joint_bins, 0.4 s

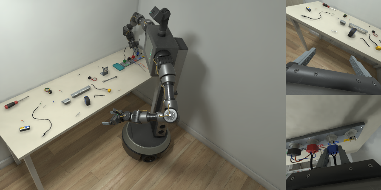R joints 47 81 -113 64 -62 43 -63, 86 -638 66, -41 51 -76, -78 -63 0, 31. L joints -9 63 -21 109 -17 -6 -127, 467 370 121, 68 -47 -55, -55 -83 3, 110. Torso joints 859. Base. Camera 538 1486 1404, -20 -71 -67, -98 16 12

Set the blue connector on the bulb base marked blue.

127 128 129 129 130 128 130 2 128 128 128 128 128 128 128 255 128 128 128 128
